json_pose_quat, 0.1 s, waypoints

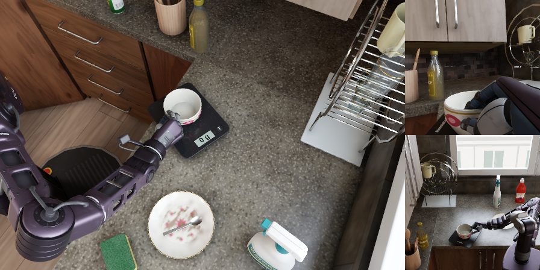R 440 -293 66, 41 72 -56, 90 -20 40, 0, tips 14 33 104, 20 45 105, 7 41 104, -8 36 47, -18 35 43. Camera 266 -720 865, 25 36 -90, 81 -58 -1
{"arm": {"position": [0.440, -0.293, 0.066], "rotation": [0.129, -0.628, -0.621, -0.450], "gripper": 0.000, "thumb": [0.014, 0.033, 0.104], "index": [0.020, 0.045, 0.105], "middle": [0.007, 0.041, 0.104], "ring": [-0.008, 0.036, 0.047], "little": [-0.018, 0.035, 0.043]}}

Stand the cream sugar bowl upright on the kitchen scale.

{"arm": {"position": [0.440, -0.294, 0.056], "rotation": [0.129, -0.627, -0.622, -0.451], "thumb": [0.016, 0.059, 0.090], "index": [0.016, 0.029, 0.097], "middle": [0.004, 0.032, 0.099], "ring": [-0.008, 0.035, 0.048]}}
